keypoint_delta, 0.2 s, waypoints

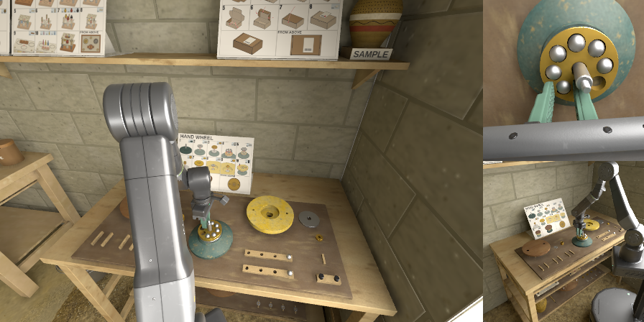R -143 644 546, 0 100 0, -19 0 -98, 23. Base. Camera 730, 0 54 84, 100 0 0

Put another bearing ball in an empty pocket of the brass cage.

R500493500500499500500499500 B500500500
